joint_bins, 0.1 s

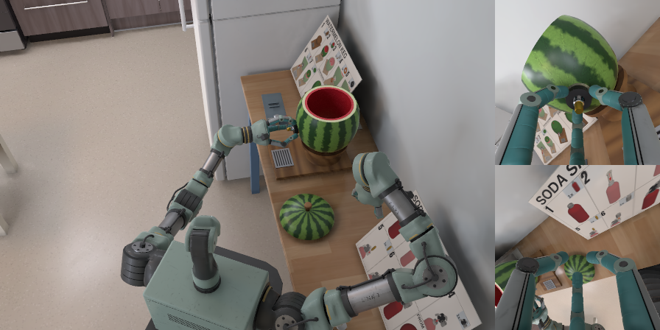R joints 142 58 -102 111 -120 132 34, 419 -339 1110, 32 -11 -94, -80 50 -33, 33, tips 0 -25 146, 21 12 146, -21 12 146. L joints 58 7 -18 59 -107 60 172, 751 5 972, 52 -86 0, -78 -48 -40, 38, tips 0 29 147, 22 -11 146, -24 -14 147. Torso joints 226. Base. Camera -492 -344 2286, 60 25 -76, 36 -93 -3

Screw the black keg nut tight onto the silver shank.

128 128 128 128 128 128 128 59 128 128 128 128 128 128 128 128 128 128 129 126 128 132 125 90 39 128 124 127 124 130 127 132 131 127 128 128 128 128
